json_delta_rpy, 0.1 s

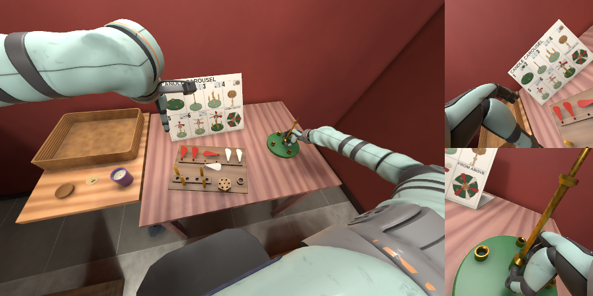R 465 -518 28, 14 37 -92, 94 -35 0, 7, tips 15 24 90, 15 51 92, 6 37 58. L 467 -1 335, 0 0 -100, -100 0 0, 81, tips 13 10 103, 18 -89 104, 3 -90 105. Camera 129 -30 604, 55 -24 -80, -35 -94 4

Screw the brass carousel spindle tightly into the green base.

{"right": {"position": {"x": -0.2, "y": 0.7, "z": -0.2}, "rotation": {"roll": 0.4, "pitch": 0.1, "yaw": -5.0}, "grip": 0.00}, "left": {"position": {"x": 0.3, "y": -0.2, "z": -0.1}}}
